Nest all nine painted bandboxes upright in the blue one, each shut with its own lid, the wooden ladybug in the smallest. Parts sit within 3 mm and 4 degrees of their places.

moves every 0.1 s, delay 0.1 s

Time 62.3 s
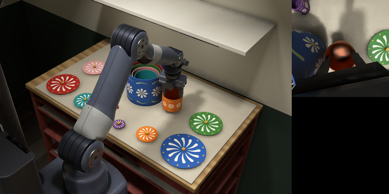C540 R531745542506599514589501455064e487637478

R502452495499501499500
R501449496
R499449498500501499500
R497451500
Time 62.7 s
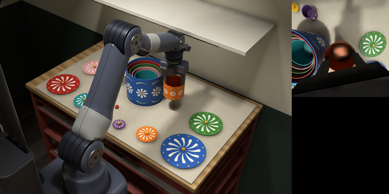C540 R532722540507599513589500454064e482629469

R490460505500501500500
R483470512
R474482521500501500500
R467493527
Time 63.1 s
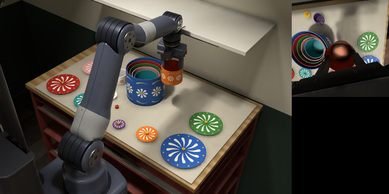C540 R528708543507599513588499453064e478626468

R463502531
R463508531500501501500
R466513529
R471518526
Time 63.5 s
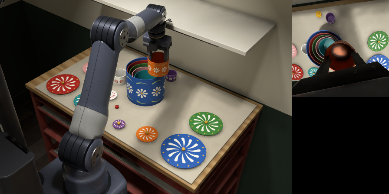C540 R511709558507599512588500452064e472630477

R478520520501500501500
R484520514
R490516507
R495513503
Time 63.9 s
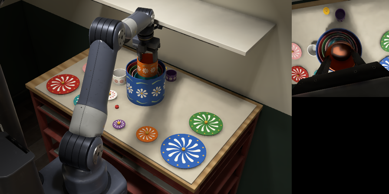C540 R502718567506599513587501452064e471634483

R498507500
R500503499
R500500499
hold
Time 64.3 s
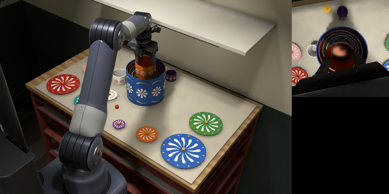C540 R502721567506599513588501452064e471635484

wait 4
R501499498
hold
hold
hold
